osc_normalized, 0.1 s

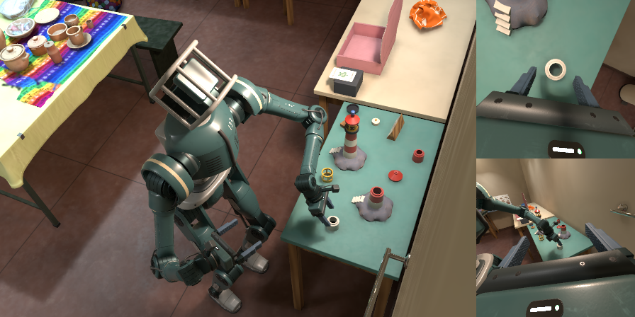R 370 -221 402, 27 96 -8, 96 -27 11, 110. L 459 153 77, 39 14 -91, 34 -94 0, 73. Base. Camera 940 -765 1713, -45 46 -77, 81 58 -13

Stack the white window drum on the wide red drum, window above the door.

[0.000, 0.000, 0.000, 0.000, 0.000, 0.000, -1.00, 0.009, 0.003, -0.035, 0.000, 0.000, 0.000, -0.32, 0.000, 0.000, 0.000]
